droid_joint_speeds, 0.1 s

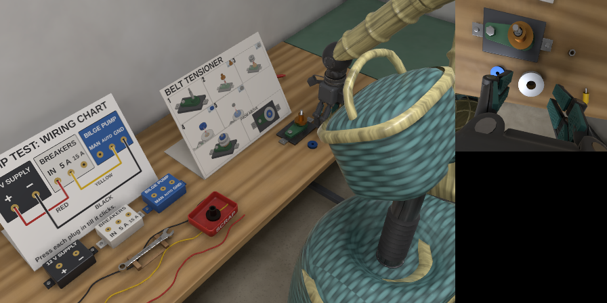R joints 159 33 -13 117 -40 -40 5, 585 -494 913, 0 0 -100, 4 -100 0, 76. Torso joints 557. Base. Camera -140 439 1874, 59 -42 -69, -63 -78 -6

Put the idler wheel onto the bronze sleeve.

[-0.07, 0.00, 0.00, 0.01, -0.02, 0.08, 0.02, 0.32, -0.001, 0.000, 0.000, 0.00]
